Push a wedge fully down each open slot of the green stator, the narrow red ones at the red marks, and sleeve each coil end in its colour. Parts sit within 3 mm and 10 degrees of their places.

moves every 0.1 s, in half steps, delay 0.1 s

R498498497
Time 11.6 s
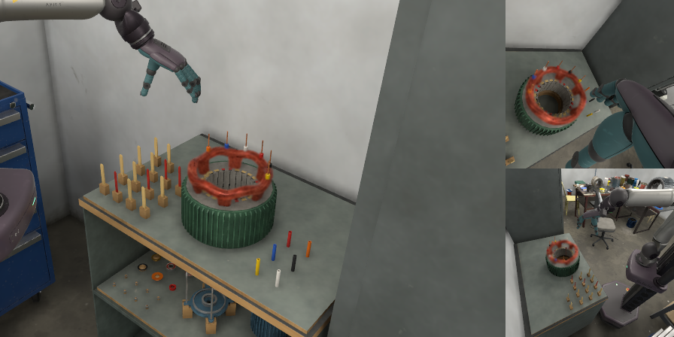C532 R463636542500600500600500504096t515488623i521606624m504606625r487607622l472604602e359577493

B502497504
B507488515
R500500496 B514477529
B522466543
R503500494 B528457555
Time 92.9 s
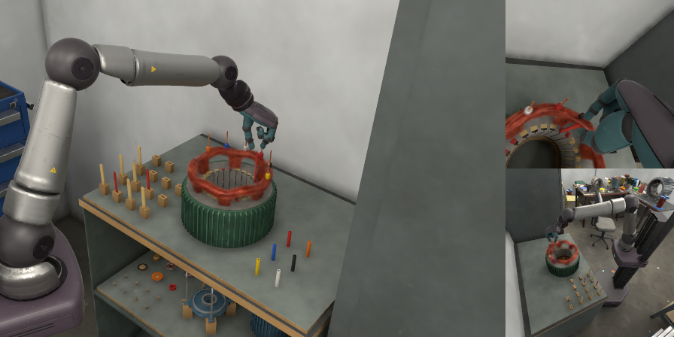C532 R517674556498600502596502526004t515533624i515561626m506544570r490541562l478540556e423602493

Rm500500502r500500502l501500502
Rm500500502r500500502
Rm500500502r500500502l501500502
R496500498500498500500t500504500i500496500m500499502r500499502l501499502
R485506497499488498500t500501500i500498500m500499501r500499501l500499501
R470514496498476497500t500503500i500497500m500500501
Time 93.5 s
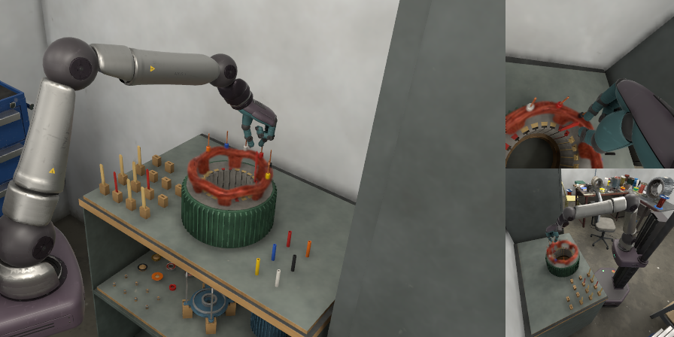C532 R517674556497600501596502528003t515534624i516559626m506544573r490541565l479540559e423602493

R465528495497462495500
R467542496496454493500t500501500
R479550496497462495500t500501499i500498499m500500499l501500500
R489548497498474497500t500501500i500499500m500499500
R495540499m500499500
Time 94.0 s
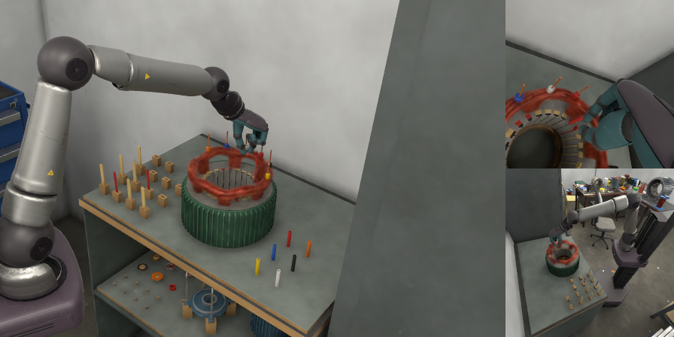C532 R511682556501600498585500553000t515537624i516556625m506544574r490540566l479539559e423600487

R496534498m500500501
R500530496
R501530495500500500500
R500542493
R500550496
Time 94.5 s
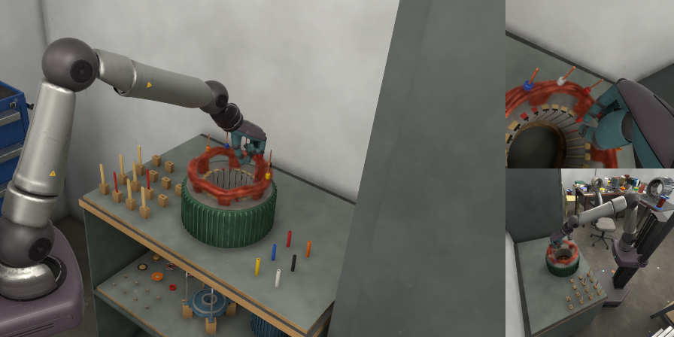C532 R511687556503600499583498556000t515538624i516556626m506543574r490540566l479539559e425601488

R500558496
R498562497
R497570495
R497574495
R496576493
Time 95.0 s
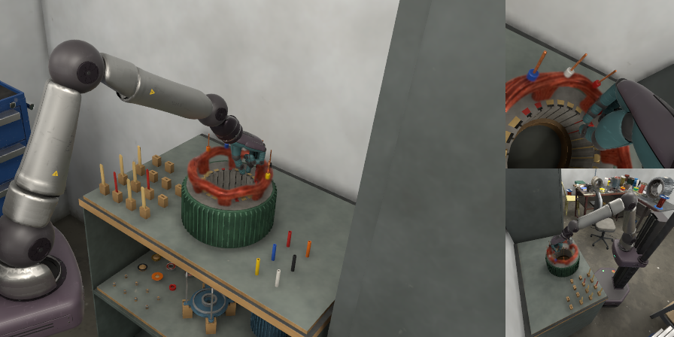C532 R511697556504600499583498556000t515538624i516556626m506543574r490540566l479539559e428603492

R499574494
R499566494
R498554492
R496538493
Rm500501503
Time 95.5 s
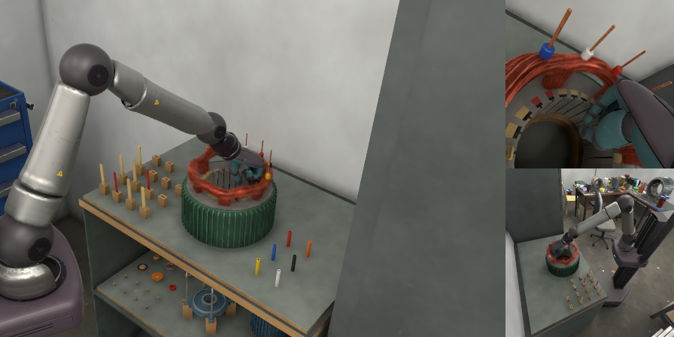C532 R511707556504600499583497556000t515538624i516556626m506543573r490540566l479539559e430606495

Ri500501500
hold
Rm499501503
R498524492
R499510494
R500492496
R495466496
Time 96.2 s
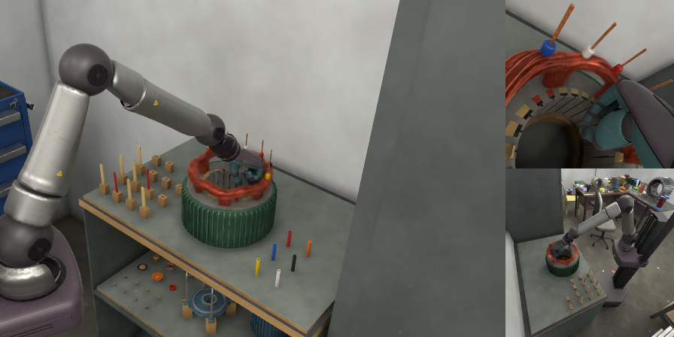C532 R511707556505600499583497556000t515538624i516556626m506544574r490540566l479539559e430605495

R492432498499498505500
R482390501499494503500m500500499
R473364509501490502500
R450360526501488502500m501499498
R429372541501488502500
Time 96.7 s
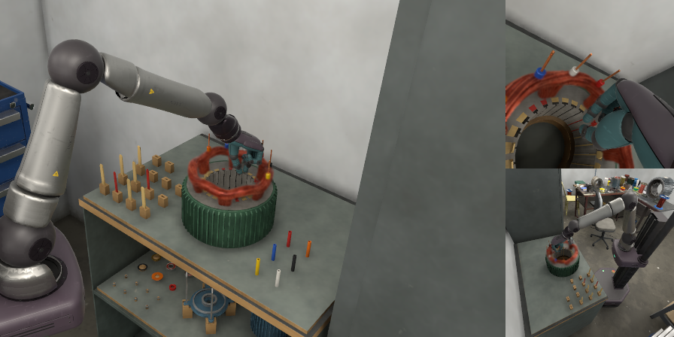C532 R508688557502600498581500559000t515538624i516556626m506544575r490540566l479539559e423599486

R400400558501488502500
R382428568501488502500
R369462578501488502500
R366488580501488502500t500495500i500504500
R364512581501486502500
